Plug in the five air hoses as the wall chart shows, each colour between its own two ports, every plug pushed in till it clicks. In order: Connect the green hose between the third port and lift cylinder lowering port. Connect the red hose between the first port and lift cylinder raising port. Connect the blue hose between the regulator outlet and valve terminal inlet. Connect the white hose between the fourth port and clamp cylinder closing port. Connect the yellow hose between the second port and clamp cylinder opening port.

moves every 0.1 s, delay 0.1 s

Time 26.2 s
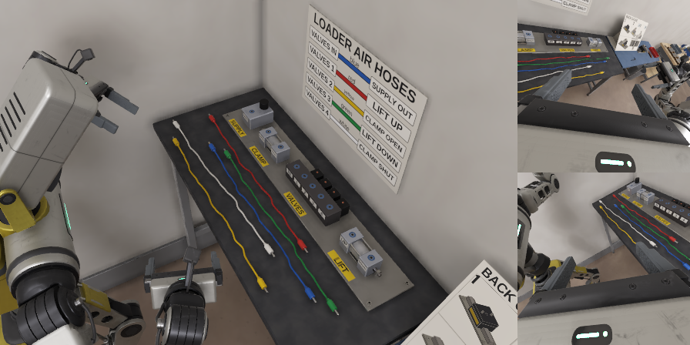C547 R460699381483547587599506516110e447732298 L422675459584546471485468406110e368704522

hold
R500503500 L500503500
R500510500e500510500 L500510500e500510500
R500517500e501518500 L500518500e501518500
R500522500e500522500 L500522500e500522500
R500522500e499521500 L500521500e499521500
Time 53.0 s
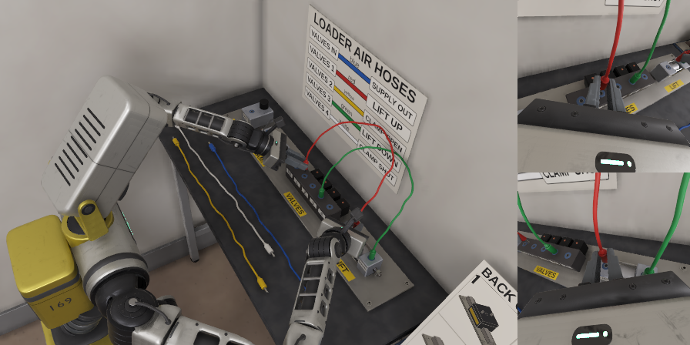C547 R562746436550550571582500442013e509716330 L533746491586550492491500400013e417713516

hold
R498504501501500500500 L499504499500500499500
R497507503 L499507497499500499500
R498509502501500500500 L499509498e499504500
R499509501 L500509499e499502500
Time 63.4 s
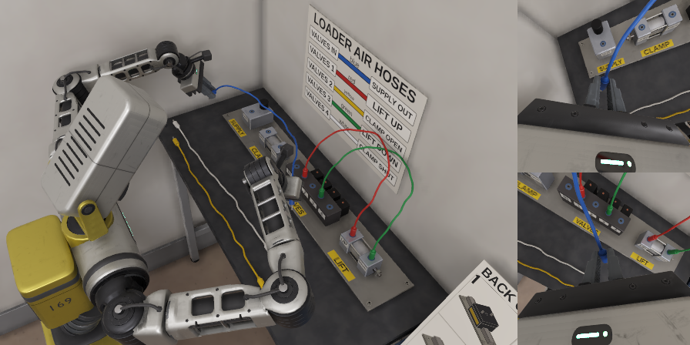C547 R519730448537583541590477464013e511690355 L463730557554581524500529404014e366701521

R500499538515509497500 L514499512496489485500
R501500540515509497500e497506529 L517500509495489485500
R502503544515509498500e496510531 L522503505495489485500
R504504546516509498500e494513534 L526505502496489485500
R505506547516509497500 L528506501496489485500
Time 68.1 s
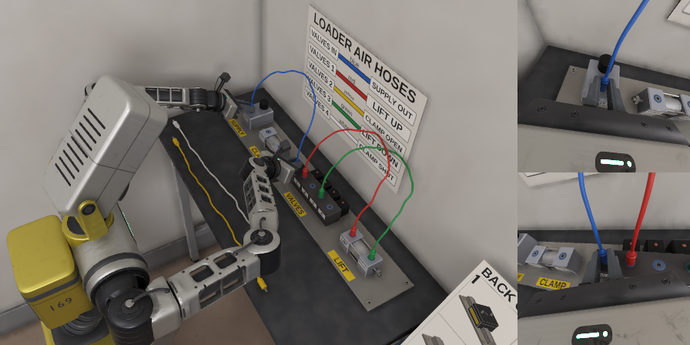C547 R528753501560549563572501430013e499714395 L493753567577549540547500412014e383710524

hold
hold
hold
hold
L500498499500500499500
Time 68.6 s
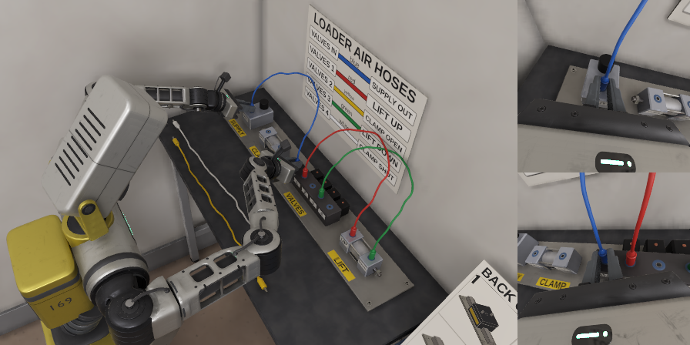C547 R528753501560549563572501430013e499714395 L493753567577550540547500412014e383709524

hold
R500499499500501499510 L500498499500500500510
hold
R499499500501500500500
hold
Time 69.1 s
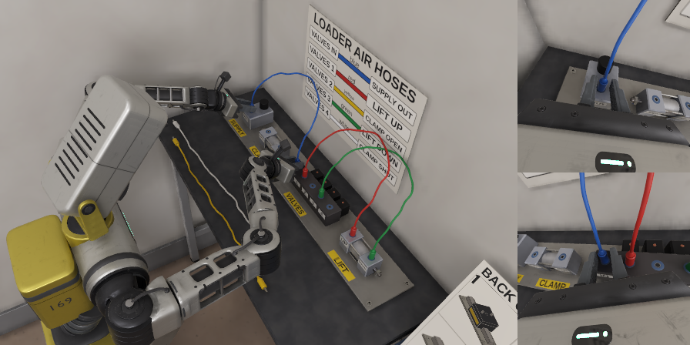C547 R528752500561549562571500430023e499714395 L493752566577549540547500412024e383709524

R499500499 L498501500
R495496495 L493497497
R490491490499500500500 L487491494
R485484482497499500500 L479483492501502502500
R483478475495497501500 L473478490502504505500
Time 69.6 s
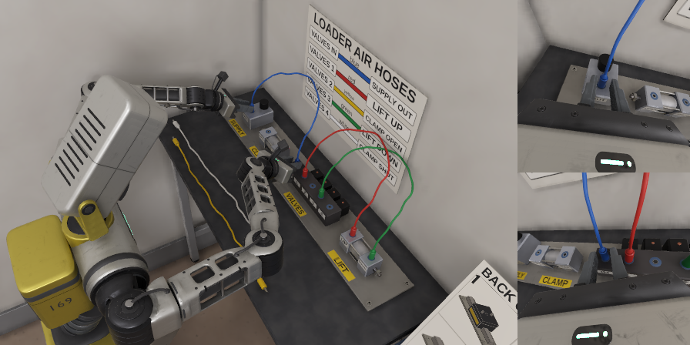C547 R525751498561549563572500430023e501713393 L490750565577550540547500412024e380709524

R483476471491494501500 L471476490502506509500
R485476470487492502500 L472476492503508512500
R486477469485491502500e508468478 L473477494504510514500
R487479470485491502500 L473480494504511515500
R489485473484491502500 L475486496504512516500
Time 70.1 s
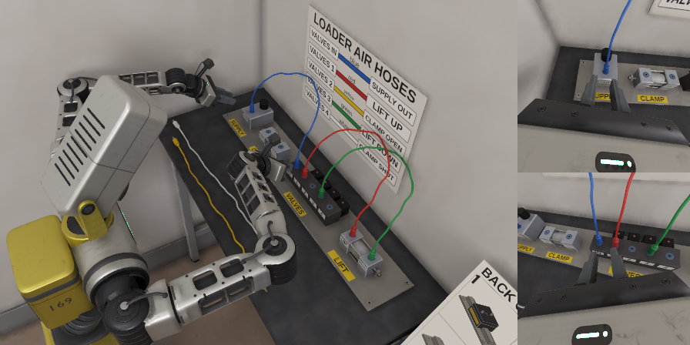C547 R517738483553561559579490440023e507700381 L475738561572560534535512407024e366704522

R492493476484491503500 L478493498504511516500
R494499479484491503500 L480499501504511515500
R495502480485491502500 L481502502504511515500
R495504481485491502500 L481504502504510515500e501494499
R495504481485491502500 L481504501504510515500
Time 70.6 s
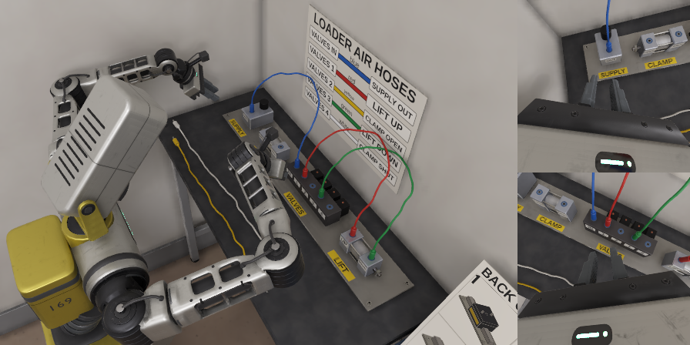C547 R513734470541578547588478458023e508691374 L463734560558577526509526404024e364703521

R496503481484491502500 L481503502504510515500
R496503481484491502500 L481504502504510515500
R495503481485491502500 L481503502504510515500
R495503481485491502500 L481503502504511515500
R496503481485491502500 L481503503504511515500
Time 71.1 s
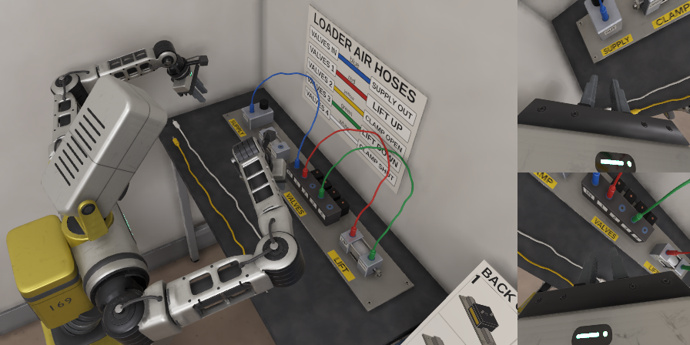C547 R510736460532590529594473482023e508688373 L452736560539589523482532407024e365701521

R496503481485491502500 L480503503504510515500
R496503480485491502500 L480503502505510515500
R496504481485491502500 L481504502505510515500
R497508482485492502500 L483508503504510515500
R497512484484492502500 L485513502504510515500
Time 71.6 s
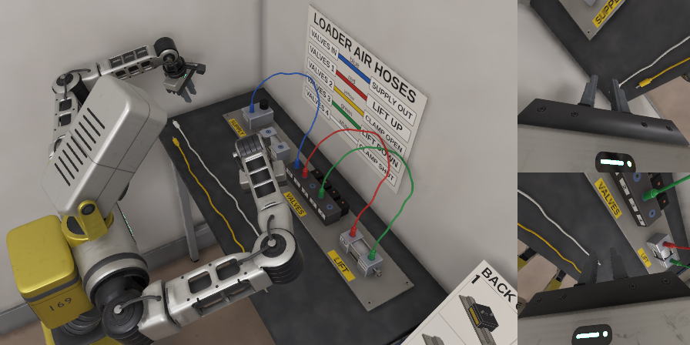C547 R508738449525596507596474506023e507687374 L442738562518595525455530416024e366700521

R497517486484491502500 L486518501504511515500
R497520488485491502500 L487520501504511515500
R497521488485491502500 L487520502504510515500
R497521488485491502500 L488521501504510514500
R497520488485491502500 L488521501504510514500
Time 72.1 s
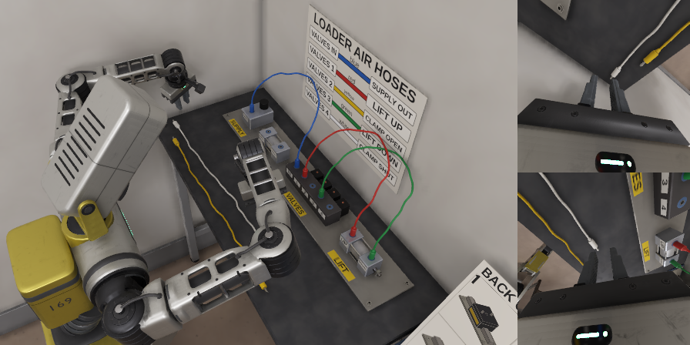C547 R506747441523596483594483529023e506689380 L434747563496595530432520429024e368701522

R497520488485491502500 L488520501505510515500
R498520489486491502500e494502514 L489519502505510515500
R498518489487492501500e492497515 L490518502504510513500
R499513492490494501500 L492514501503507510500
R499509495493496501500 L494509500502505507500
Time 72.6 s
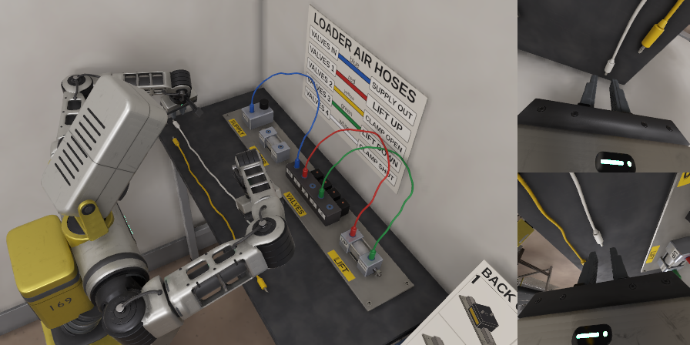C547 R505758435524589461588496547023e503692387 L428758563478589541417505445024e370702522

L497504500
hold
hold
R500500500
hold
hold
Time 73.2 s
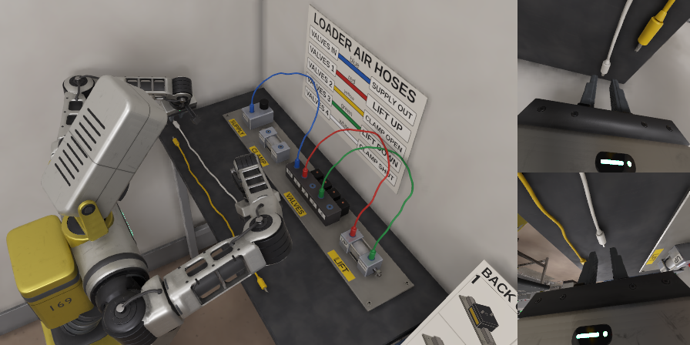C547 R505760433525587457587500550023e502693389 L426760563474586543414500448024e371703522

hold
R499501500
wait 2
R500501500 L500501500e502496500
R500506501500499500500 L500506501
R500513501 L500512501500499500500
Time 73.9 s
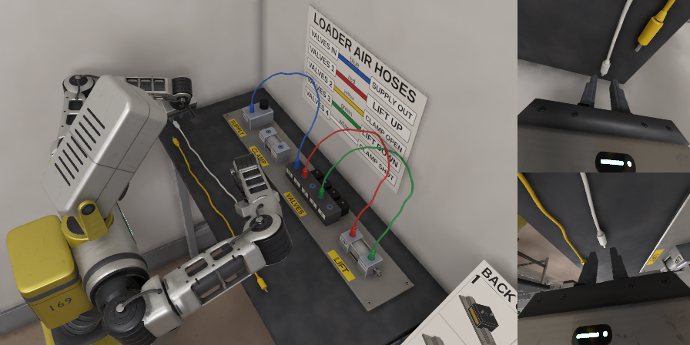C547 R505761433525587457586500550023e503693389 L426761564474587543414500448024e371702522

R499519501500499500500 L499519501
R499521501500499500500 L500521502500499500500
R499516501 L500516501
R500510501 L500510500
R500504500 L499505500
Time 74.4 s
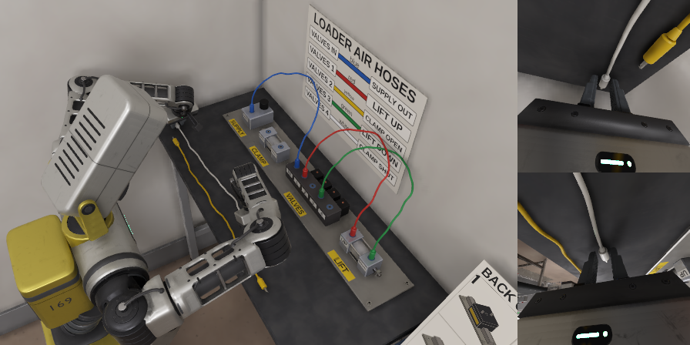C547 R504770434526587457586500552023e502698391 L426769564473586543415500447024e373704523

hold
hold
R500501500500500500477 L500500500500500500476
hold
R500501500
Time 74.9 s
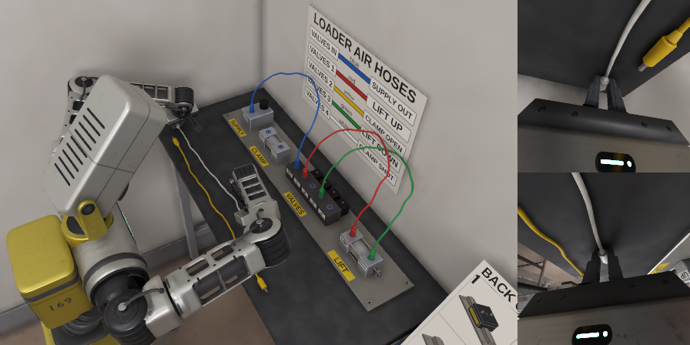C547 R504770434526587457586500552013e502699391 L426770564473587543415500447014e373704523

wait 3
R500494500501500500500 L501493499499500499500
R501485500502501500500 L503485498499499498500
R502475500505503500500 L505476496498497495500
R502469500508504500500 L507470493496495493500
R504469499512506500500 L510470490494494490500
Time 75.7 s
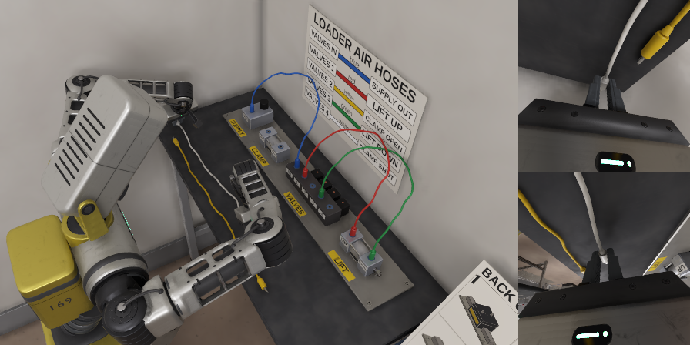C547 R505764434525588460587498550013e503695388 L427764563476588541416503445014e371703523

R506473498514508500500 L513473489493493487500
R506475497516508501500 L514476489493492486500
R506476498516508501500 L514476488492491486500
R507476498516508500500 L515476488492491486500
R508477498516508500500 L516477489492492485500
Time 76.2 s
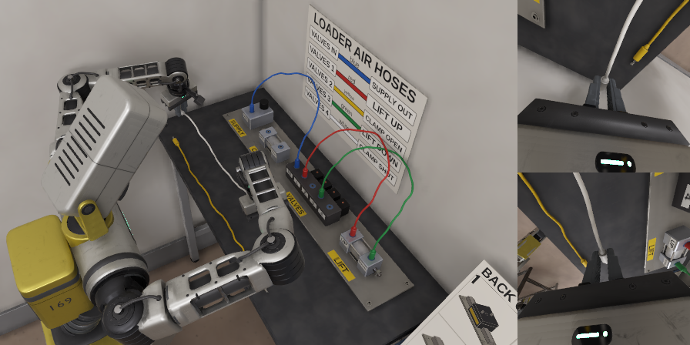C547 R507749433521596482592487536013e508687373 L434749557493596527427513433014e368701522

R510479498516508500500 L519480489493492485500
R512483499516508500500 L523482490493491485500
R514486501517509500500 L527485491492492486500
R515486501517509501500 L529487492492492486500
R516487501516508500500 L529487492492492485500
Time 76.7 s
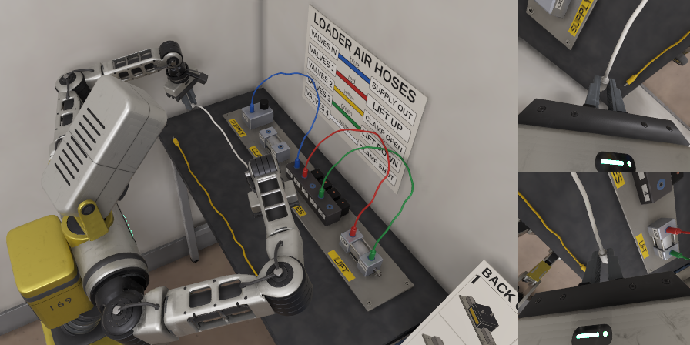C547 R513739433520598509597479515013e510685356 L445739552517598514443521420014e369699522

R516487501516508500500e499501474 L529487492493491485500
R516488502516508500500e499503475 L529487492493491485500e503496500
R516488502517508500500 L530488490492492485500
R516491503517508500500 L530490488492492485500
R517493504516508500500 L530494485493492485500
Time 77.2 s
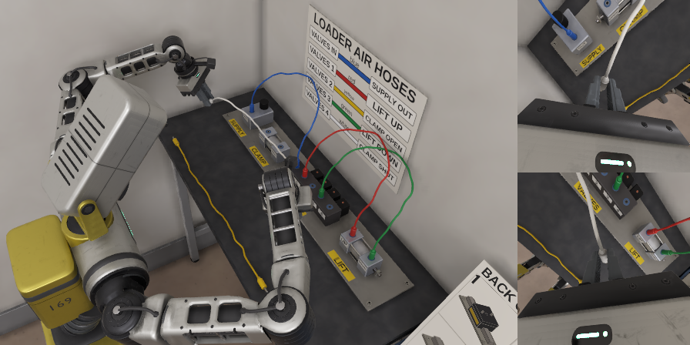C547 R522732434523591536597478493013e510688342 L461732547542591505463522410014e371698522

R517496505516508500500 L529496483493492485500
R517497506517508500500 L530497481492491485500
R516499508517508500500 L531498480492491485500
R517500512516508500500 L534500479493492485500
R517503519516508500500 L537503479493492485500
